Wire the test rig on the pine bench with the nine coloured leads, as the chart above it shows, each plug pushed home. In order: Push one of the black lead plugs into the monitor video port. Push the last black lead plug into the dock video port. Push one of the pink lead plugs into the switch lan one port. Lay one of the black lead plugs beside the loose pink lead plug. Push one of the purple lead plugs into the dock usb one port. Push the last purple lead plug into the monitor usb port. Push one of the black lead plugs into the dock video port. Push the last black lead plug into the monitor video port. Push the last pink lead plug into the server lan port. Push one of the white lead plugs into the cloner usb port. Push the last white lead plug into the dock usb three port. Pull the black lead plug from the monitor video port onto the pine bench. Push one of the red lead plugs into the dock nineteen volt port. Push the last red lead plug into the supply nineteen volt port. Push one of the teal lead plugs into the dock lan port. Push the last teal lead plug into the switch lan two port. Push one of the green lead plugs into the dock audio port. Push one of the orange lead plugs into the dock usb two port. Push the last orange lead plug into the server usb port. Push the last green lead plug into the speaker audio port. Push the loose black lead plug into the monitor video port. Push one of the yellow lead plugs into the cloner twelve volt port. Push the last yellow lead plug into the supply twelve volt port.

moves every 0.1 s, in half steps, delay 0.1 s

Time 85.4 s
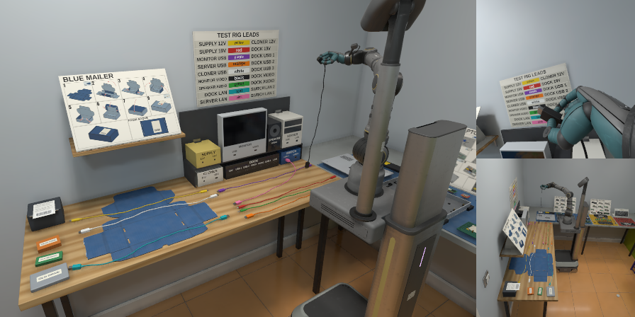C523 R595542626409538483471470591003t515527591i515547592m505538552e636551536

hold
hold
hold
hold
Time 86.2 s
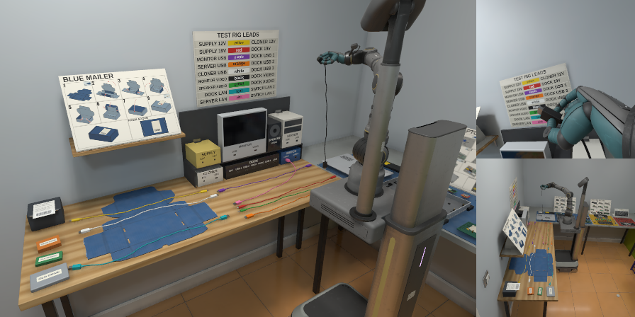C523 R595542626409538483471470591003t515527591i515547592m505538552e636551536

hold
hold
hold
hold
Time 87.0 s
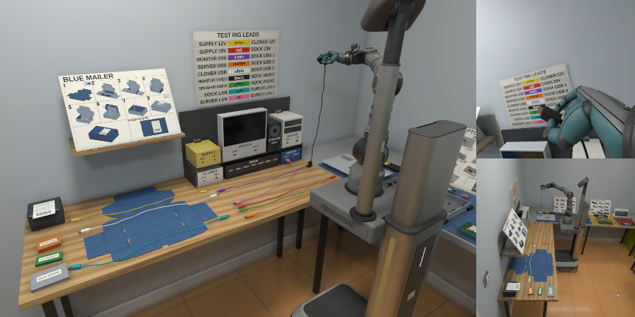C523 R595542626409538483471470591003t515527591i515547592m505538552e636551536

hold
hold
hold
hold
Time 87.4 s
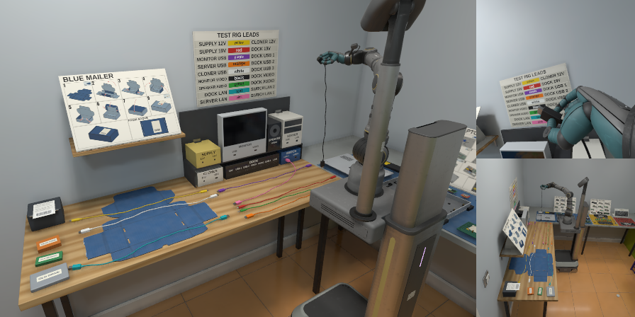C523 R595542626409538483471470591003t515527591i515547592m505538552e636551536

hold
hold
hold
hold
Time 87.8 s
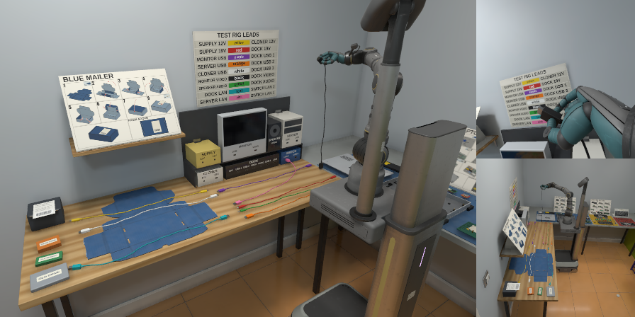C523 R595542626409538483471470591003t515527591i515547592m505538552e636551536

hold
hold
hold
hold
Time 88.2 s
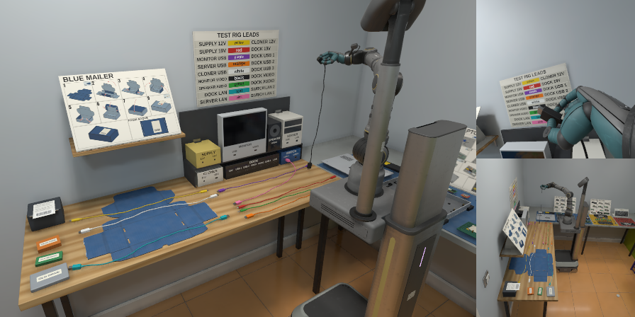C523 R595542626409538483471470591003t515527591i515547592m505538552e636551536

hold
hold
hold
hold
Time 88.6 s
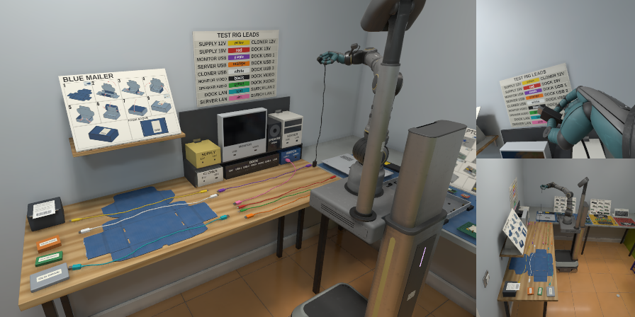C523 R595542626409538483471470591003t515527591i515547592m505538552e636551536

hold
hold
hold
hold
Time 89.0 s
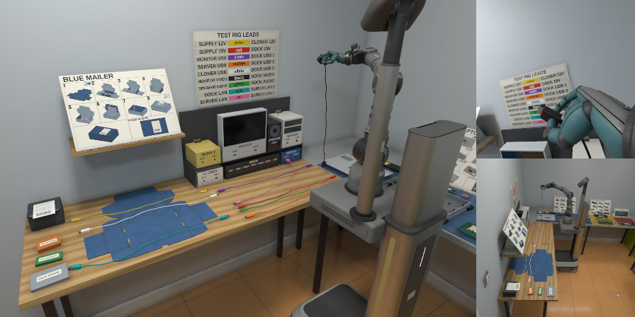C523 R595542626409538483471470591003t515527591i515547592m505538552e636551536

hold
hold
hold
hold
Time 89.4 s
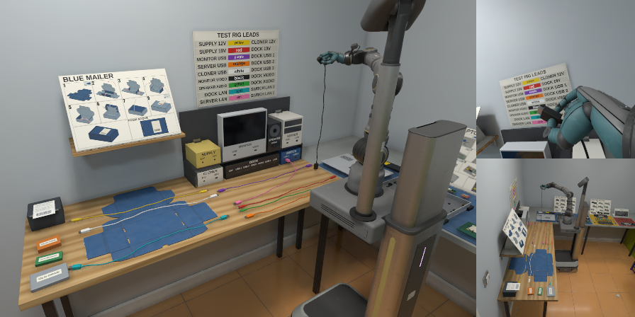C523 R595542626409538483471470591003t515527591i515547592m505538552e636551536

hold
hold
hold
hold
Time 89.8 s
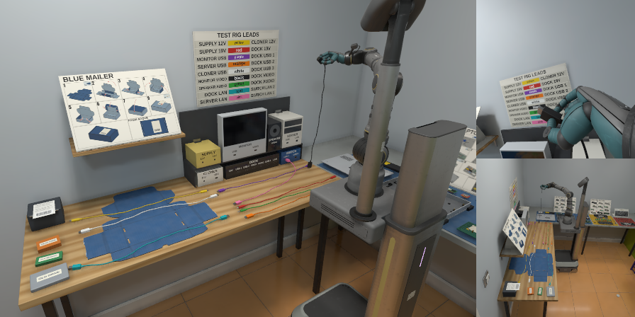C523 R595542626409538483471470591003t515527591i515547592m505538552e636551536

hold
hold
hold
hold
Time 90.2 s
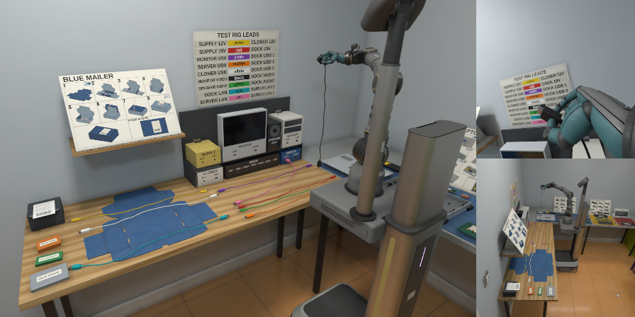C523 R595542626409538483471470591003t515527591i515547592m505538552e636551536

hold
hold
hold
hold
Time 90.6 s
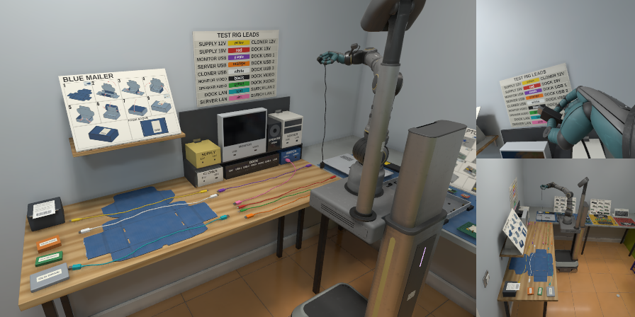C523 R595542626409538483471470591003t515527591i515547592m505538552e636551536

hold
hold
hold
hold
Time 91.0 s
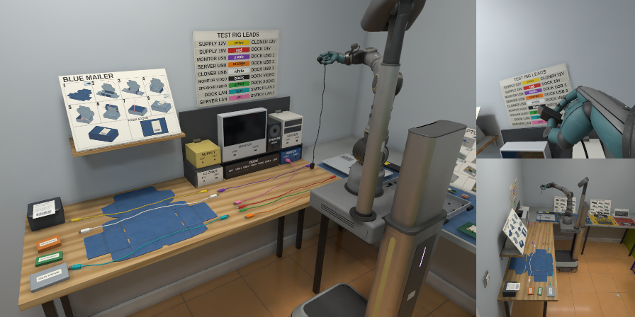C523 R595542626409538483471470591003t515527591i515547592m505538552e636551536

hold
hold
hold
hold
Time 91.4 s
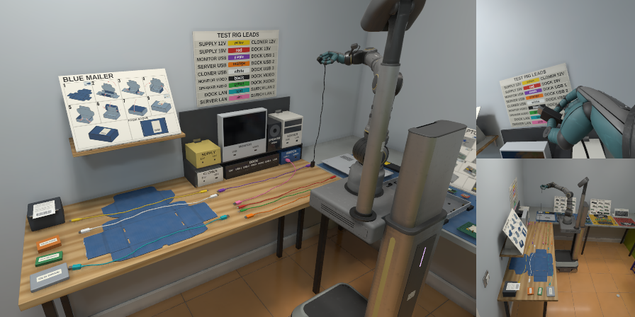C523 R595542626409538483471470591003t515527591i515547592m505538552e636551536

hold
hold
hold
hold
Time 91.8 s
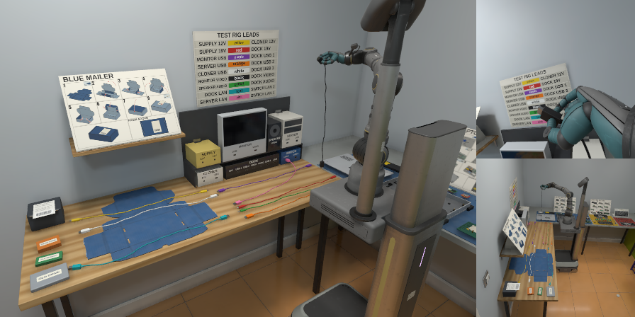C523 R595542626409538483471470591003t515527591i515547592m505538552e636551536

hold
hold
hold
hold
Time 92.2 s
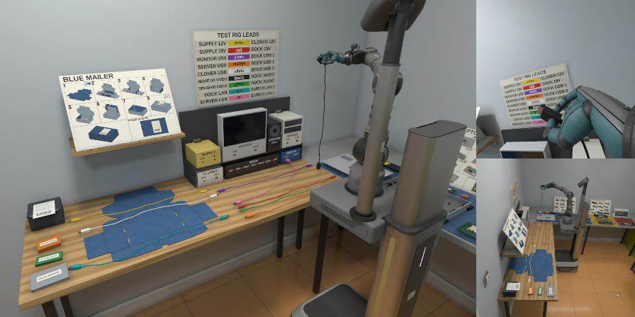C523 R595542626409538483471470591003t515527591i515547592m505538552e636551536

hold
hold
hold
hold
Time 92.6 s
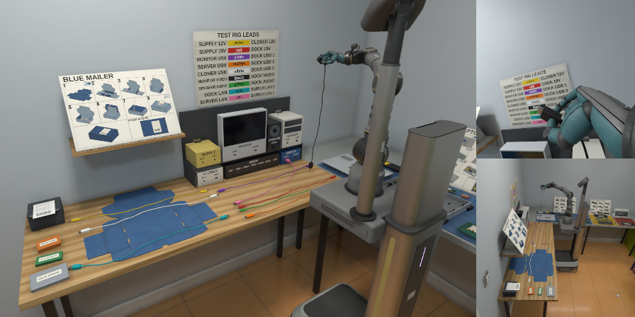C523 R595542626409538483471470591003t515527591i515547592m505538552e636551536

hold
hold
hold
hold
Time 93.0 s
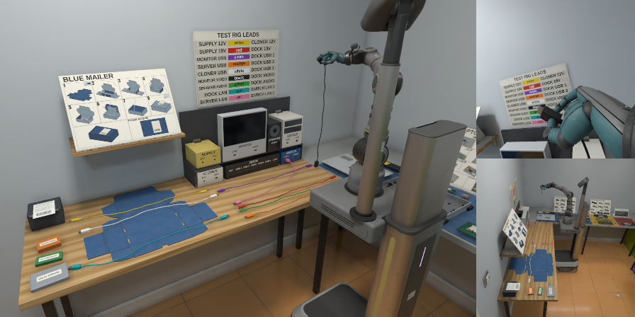C523 R595542626409538483471470591003t515527591i515547592m505538552e636551536

hold
hold
hold
hold
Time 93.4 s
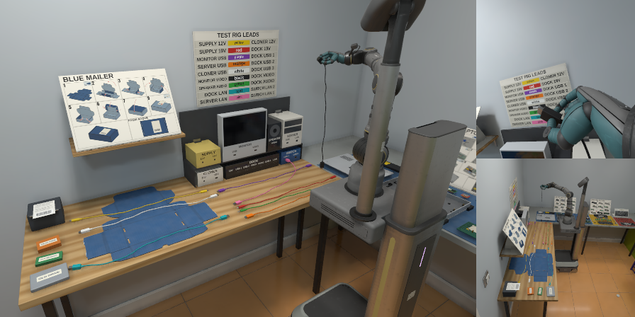C523 R595542626409538483471470591003t515527591i515547592m505538552e636551536

hold
hold
hold
hold
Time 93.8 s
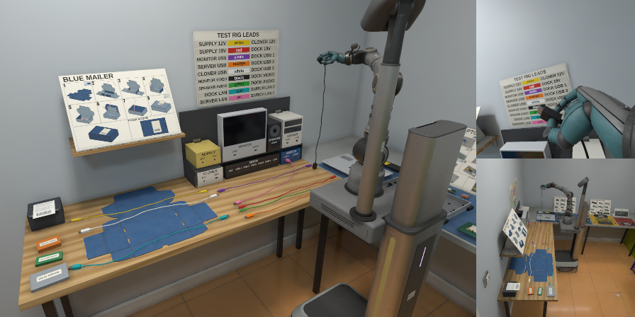C523 R595542626409538483471470591003t515527591i515547592m505538552e636551536

hold
R496502499506502501500
R493508497511504502500
R485522497517508505500
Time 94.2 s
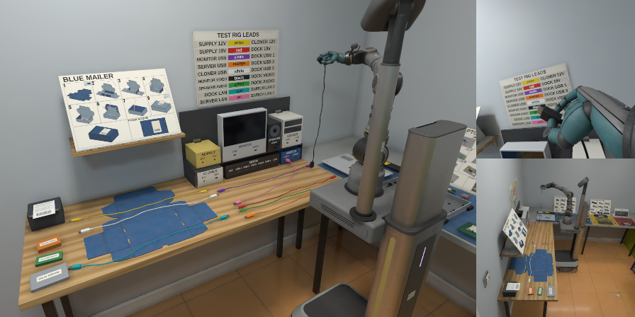C523 R595542626409538484471469590003t515527591i515547592m505538552e633551535

R481532495522510508500
R474538492528514511500t501509496i502492495m500499501
R469540487533514514500t501510495i502490493
R460544479535514514500t501512494i502489492
